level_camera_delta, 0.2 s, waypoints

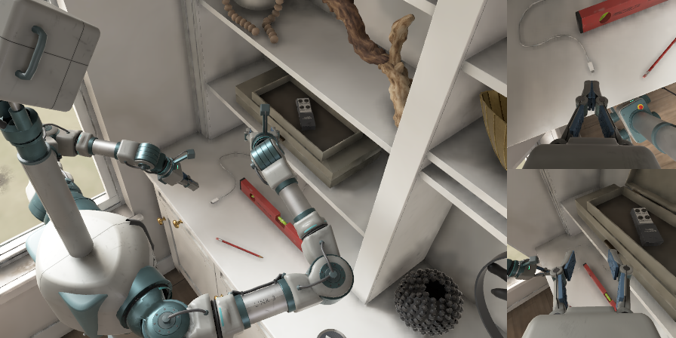R 18 943 960, -6 49 87, 100 0 7, 56. L -207 1246 1013, 56 82 13, 24 -1 -97, 0. Base. Camera 1356, 0 75 66, 100 0 0

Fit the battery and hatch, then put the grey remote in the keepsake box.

done
